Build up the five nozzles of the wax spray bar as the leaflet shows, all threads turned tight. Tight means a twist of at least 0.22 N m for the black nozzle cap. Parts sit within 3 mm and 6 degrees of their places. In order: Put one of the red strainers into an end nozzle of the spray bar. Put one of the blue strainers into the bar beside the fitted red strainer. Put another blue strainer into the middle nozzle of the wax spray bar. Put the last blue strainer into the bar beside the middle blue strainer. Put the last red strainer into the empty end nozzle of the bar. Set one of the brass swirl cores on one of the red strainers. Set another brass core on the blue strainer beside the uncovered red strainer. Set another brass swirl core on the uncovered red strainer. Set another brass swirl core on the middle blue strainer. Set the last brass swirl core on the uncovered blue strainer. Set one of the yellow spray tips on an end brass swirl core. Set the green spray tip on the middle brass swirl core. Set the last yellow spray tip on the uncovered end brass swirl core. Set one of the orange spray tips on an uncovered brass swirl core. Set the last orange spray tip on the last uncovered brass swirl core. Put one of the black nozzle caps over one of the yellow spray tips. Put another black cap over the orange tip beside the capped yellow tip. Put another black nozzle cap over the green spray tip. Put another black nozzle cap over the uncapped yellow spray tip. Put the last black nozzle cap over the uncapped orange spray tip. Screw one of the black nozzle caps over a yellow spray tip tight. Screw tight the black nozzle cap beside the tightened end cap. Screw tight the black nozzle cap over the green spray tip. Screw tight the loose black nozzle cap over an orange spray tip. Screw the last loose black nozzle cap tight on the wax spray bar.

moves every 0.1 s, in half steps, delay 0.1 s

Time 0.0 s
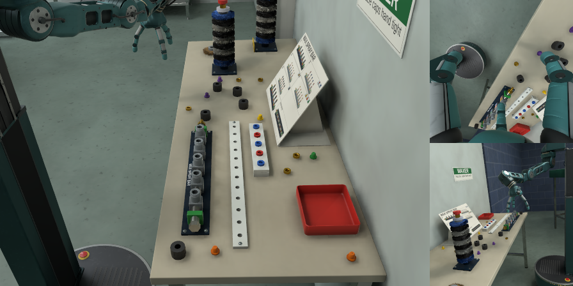C535 R438658629500600500600500493148t500416653i573542653m427542653e422603572

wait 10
R503504495500506500500t500506500i495497500m505497500
R507510491500516500500t500512500i490494500m510494500
R512522478498530500500t500511500i490494500m510494500
R518530462498542500500t500509500i491495500m509495500
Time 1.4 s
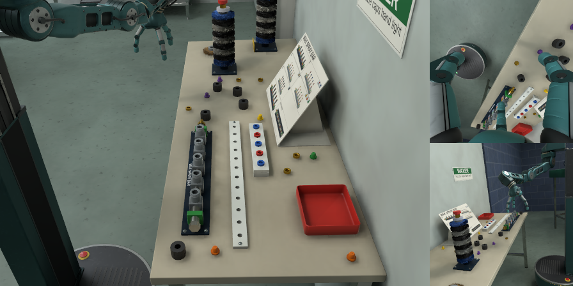C535 R439659629500600500599500488139t500422653i567539653m433539653e422607570

R522536439498552500500t500506500i491495500m509495500
R521534419500558502500t500505500i491495500m509495500
R520532401502560502500t500505500i491495500m509495500
R517530386502560502500t500507500i491495500m509495500
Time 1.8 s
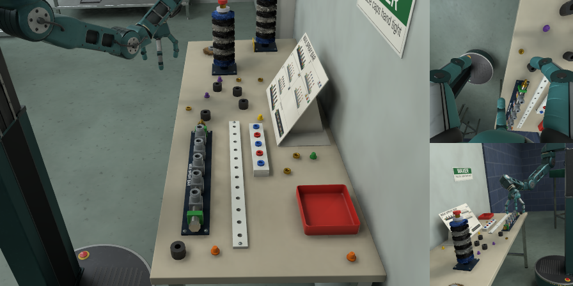C535 R443666618499600499590500456114t500433653i556532653m444532653e422627559

R515526376502558502500t500508500i491495500m509495500
R514522370502556500500t500508500i490494500m510494500
R512520368502554500500t500508500i490494499m510494499
R510520368502552498500t500508500i490494494m510494494
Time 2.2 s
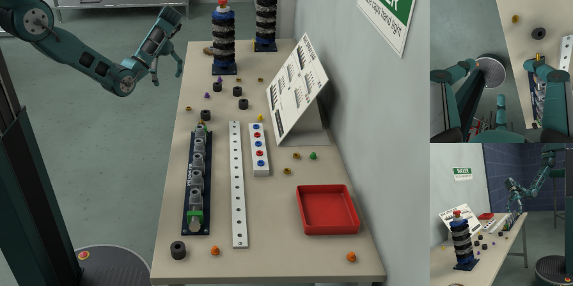C535 R446671593499600502564502423091t500442653i545526653m455526653e418648538

R510518368500552498500t500508500i490494489m511494489
R512518368498552498500t500509499i489494485m511494485
R512518368498550500500t500512493i490494489m510494489
R512518368498548500500t500512489i491495494m508495494
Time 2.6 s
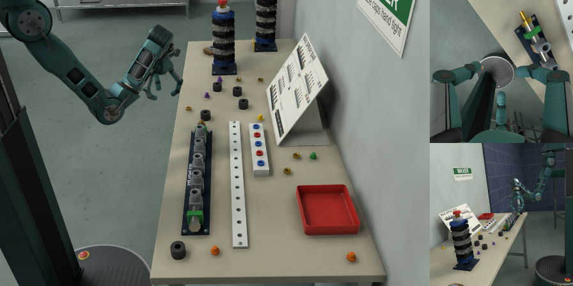C535 R447675566500600503531503405062t500452653i531518642m470518642e409660519

R514516368498550500500t500511487i497498499m502499499
R514516368496550499500t500512490i497498500m503498500
R516516367496548501500t500509494
R516516369494548501500t500507498
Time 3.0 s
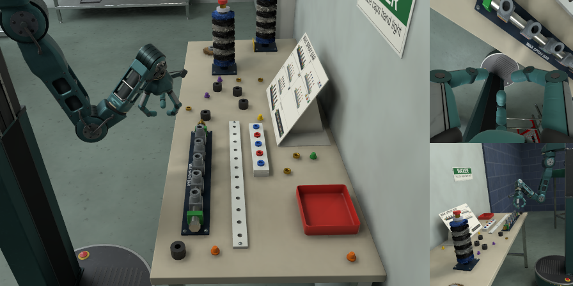C535 R449679539501600503496503400041t500468639i524514637m476514637e400665506

R519518375494548501500t500498502i493496496m507496496
R519518385496546501500t500493502i499500500m501500500
R518520406496540501500t500500499
R516520426496534501500t500505498
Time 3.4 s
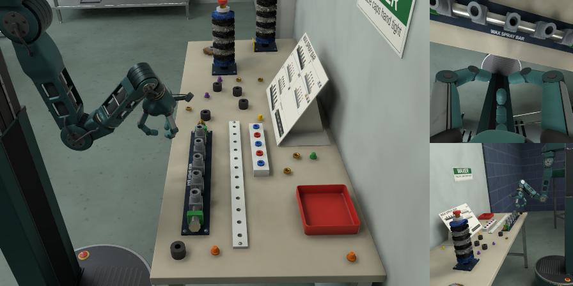C535 R452682513500600502463501407033t500470638i519511635m481511635e394666500

R512518453496524501500
R508516474498514498500
R504510489
hold
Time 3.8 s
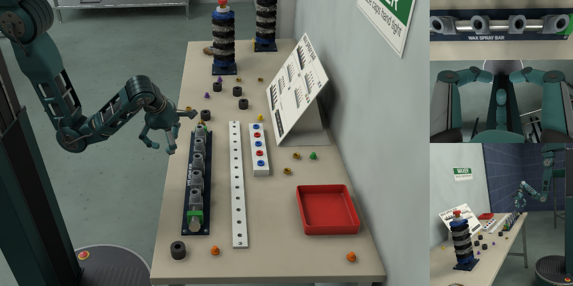C535 R454686502500600500446500416033t500475636i521512636m479512637e392666498

hold
R500498502500500500500
hold
R500500500
hold
B500500503
B500500509
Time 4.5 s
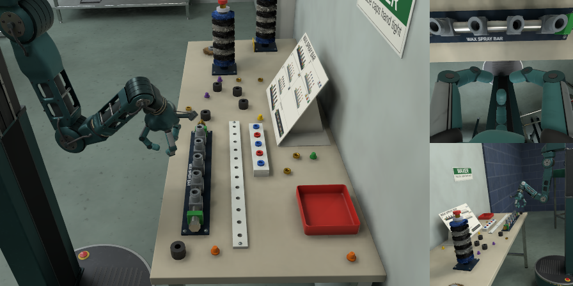C535 R454687502500600500446500416033t500475636i521512637m479512637e391666498

B500500518
B500500526
R500500502 B500500532
B500500538
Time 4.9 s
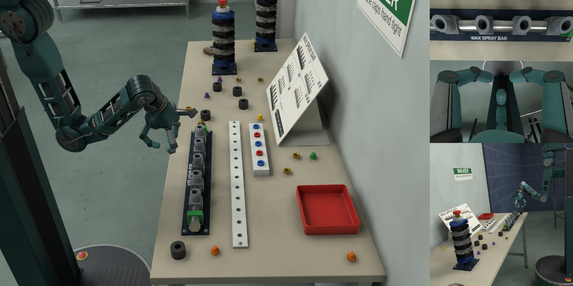C535 R454687506500600500450500414033t500475636i521512637m479512637e391666499

B500500545
B500500552
B500500557
R500500502 B500500562
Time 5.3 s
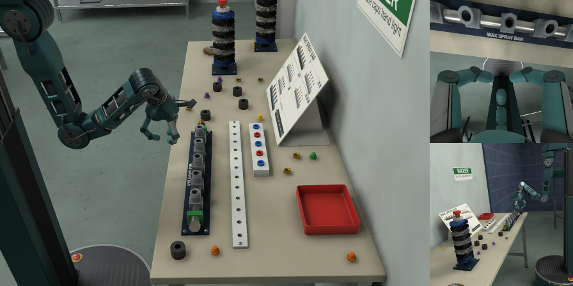C535 R453687518500600500461500408033t500475636i521512637m479512637e392666503

B500500567
B500500573
B500500577
B500500580
